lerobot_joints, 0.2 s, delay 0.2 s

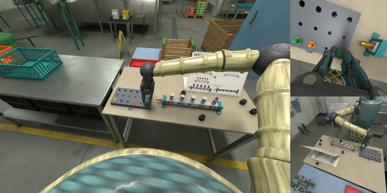R joints 102 23 73 113 96 74 -92, 611 70 54, 0 1 -100, 0 -100 -1, 28. Torso joints 642. Base. Camera 128 11 619, 66 10 -74, 15 -99 0
{"j1.pos": 101.9, "j2.pos": 23.0, "j3.pos": 72.8, "j4.pos": 112.9, "j5.pos": 95.6, "j6.pos": 74.0, "j7.pos": -92.4, "grip.pos": 25, "t1.pos": 642.0, "forward.pos": 0.0, "left.pos": 0.0, "turn_left.pos": 0.0}

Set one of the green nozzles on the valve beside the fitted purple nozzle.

{"j1.pos": 101.5, "j2.pos": 23.0, "j3.pos": 72.4, "j4.pos": 112.8, "j5.pos": 95.1, "j6.pos": 73.6, "j7.pos": -92.4, "grip.pos": 25, "t1.pos": 642.0, "forward.pos": 0.1, "left.pos": 0.0, "turn_left.pos": 0.0}
